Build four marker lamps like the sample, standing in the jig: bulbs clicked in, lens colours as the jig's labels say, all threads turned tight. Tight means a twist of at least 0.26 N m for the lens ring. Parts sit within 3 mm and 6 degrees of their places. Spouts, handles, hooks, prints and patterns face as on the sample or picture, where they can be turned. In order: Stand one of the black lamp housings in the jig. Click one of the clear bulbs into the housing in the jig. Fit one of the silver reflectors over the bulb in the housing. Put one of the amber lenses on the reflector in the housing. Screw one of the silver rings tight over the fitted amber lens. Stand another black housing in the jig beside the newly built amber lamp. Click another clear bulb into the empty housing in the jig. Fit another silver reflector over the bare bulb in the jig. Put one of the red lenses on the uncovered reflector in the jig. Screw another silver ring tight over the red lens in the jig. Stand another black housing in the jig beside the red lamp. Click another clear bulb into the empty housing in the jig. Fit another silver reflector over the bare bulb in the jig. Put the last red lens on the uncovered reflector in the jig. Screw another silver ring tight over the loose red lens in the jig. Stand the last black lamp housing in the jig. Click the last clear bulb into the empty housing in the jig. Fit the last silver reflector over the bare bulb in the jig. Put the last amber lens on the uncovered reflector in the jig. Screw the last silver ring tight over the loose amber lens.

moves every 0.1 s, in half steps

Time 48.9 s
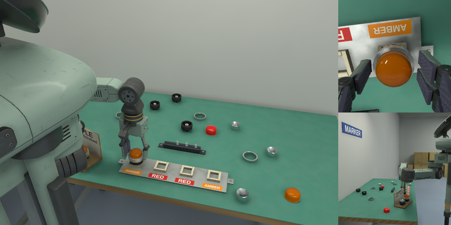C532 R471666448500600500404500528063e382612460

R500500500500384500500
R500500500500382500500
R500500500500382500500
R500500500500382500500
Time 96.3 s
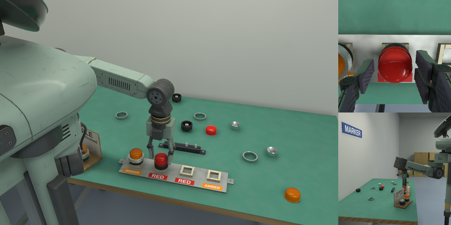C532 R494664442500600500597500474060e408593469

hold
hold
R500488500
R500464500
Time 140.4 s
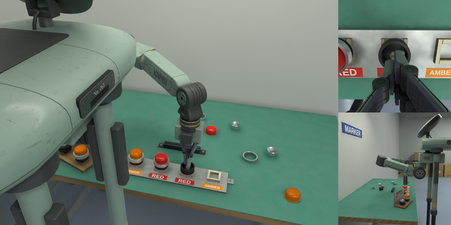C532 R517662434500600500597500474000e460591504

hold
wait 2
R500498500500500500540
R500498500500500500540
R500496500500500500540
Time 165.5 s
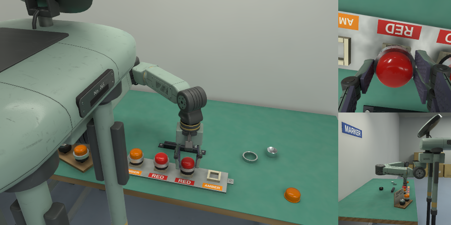C532 R517666436500600500402500522053e463612507

R500504500500620500500
R500504500500620500500
R500504500500618500500
R500504500500620500500e504522500
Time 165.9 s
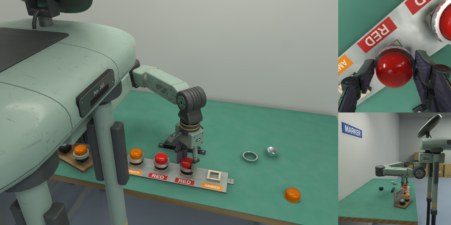C532 R517666436500600500450500587053e463615507

R500504500500622500500
R502504501499620502500e500492500
R502504501500618500500e498480499
R500504500500618500500
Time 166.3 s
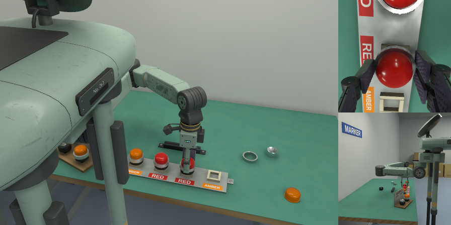C532 R517666436500600500531500595053e463615507

R500504500500614500500
R500504500500574500500
R500504500500532500500
hold
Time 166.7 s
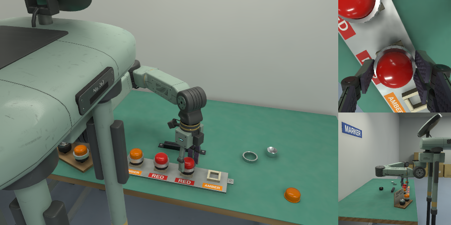C532 R517666436500600500568500573053e463616507

hold
R500502500500500500510
R500500500500492500500
R500498500500454500500
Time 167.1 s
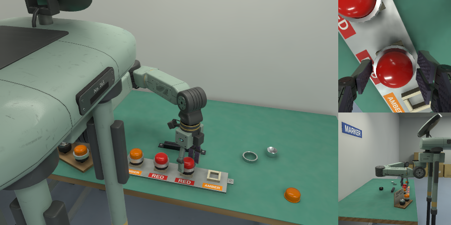C532 R517666436500600500565500576063e463616507

R500498500500412500500
R500500500500386500500
R500500500500380500500
R500500500500382500500
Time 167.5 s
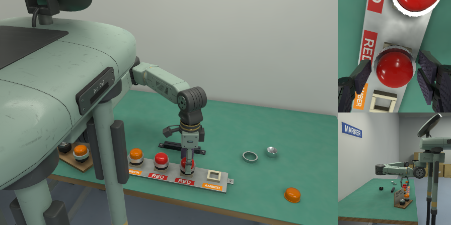C532 R517666436499600500492500600063e463612507

R502500501501382498500
R502500501501380498500
R500500500500380500500
R498500499500382500500
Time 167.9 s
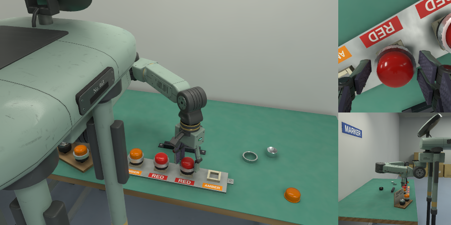C532 R517666436500600500421499561063e462607507

R500500500500384500500e496484498
R500500500500382500500
R500500500500380500500
R500498500500380500500
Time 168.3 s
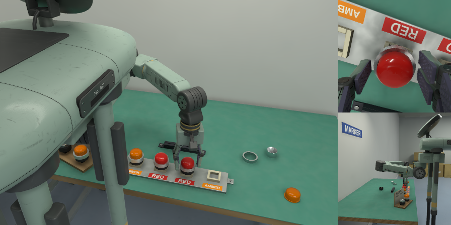C532 R517666436499600500402499483063e462603507

R500500500501380498500
R502500501501382498500
R500500500500382500500e497478497
R500500500500380500500
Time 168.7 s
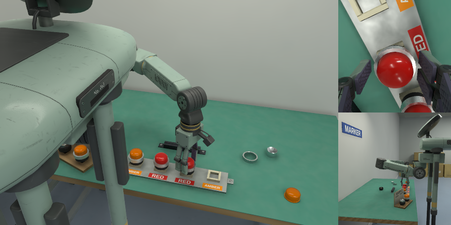C532 R517666436500600500447500415063e461597506

R500500500500380500500
R500500500500384500500
R500500500501384498500
R500500500501382498500
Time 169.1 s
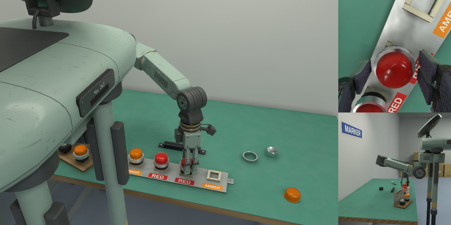C532 R517666436500600501527501404063e460590504

R498500499500382500500e496492498
R500500500500382500500e498508506
R500500500500384500500
R500500500500382500500e500500500
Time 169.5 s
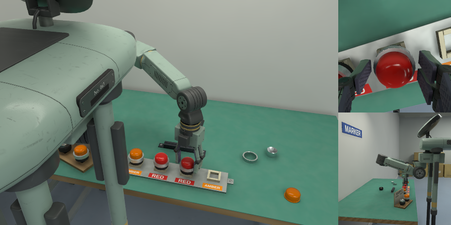C532 R517666436499600501589501455063e460588503

R500500500500382500500e501510503
R502500501500382500500
R500500500500390500500e499478493
R500500500501430498500
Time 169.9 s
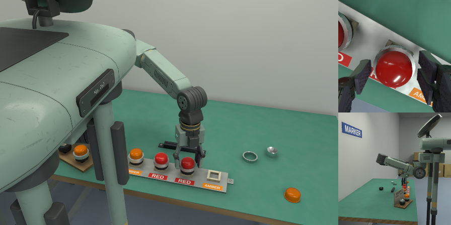C532 R517666435500600500595500531063e460587503

R500500500500470500500
hold
R500500500500500500500
hold
